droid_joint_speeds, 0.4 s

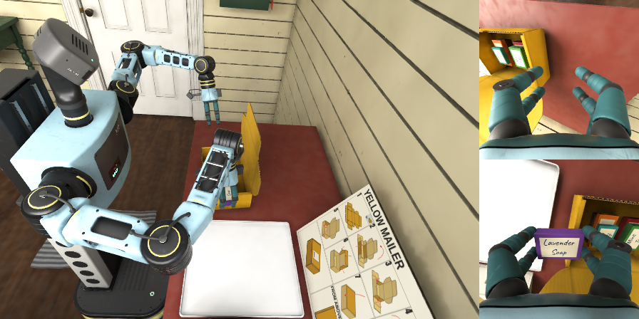R joints 89 22 -79 96 90 -101 -31, 447 -36 904, 0 -1 -100, -25 97 -1, 64, tips 18 -40 131, 19 41 131, -19 40 131, -19 -41 131. L joints 61 102 -54 121 115 -75 -64, 385 344 920, 19 -37 -91, -8 92 -39, 46, tips 18 31 131, 19 -31 131, -19 -31 131, -19 31 131. Torso joints 583. Base. Camera 443 -581 1594, 5 72 -69, 100 0 8

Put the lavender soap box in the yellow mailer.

[0.10, -1.04, -0.08, -0.90, -0.05, 0.07, 0.27, 0.56, 0.000, 0.000, 0.000, 0.000, 0.000, 0.000, 0.000, 0.000, 0.000, 0.000, 0.000, 0.000, 0.00, 0.00, 0.00, 0.00, 0.00, 0.00, 0.01, 0.59, 0.000, 0.000, 0.000, 0.000, 0.000, 0.000, 0.000, 0.000, 0.000, 0.000, 0.000, 0.000, 0.000, 0.000, 0.000, 0.000]
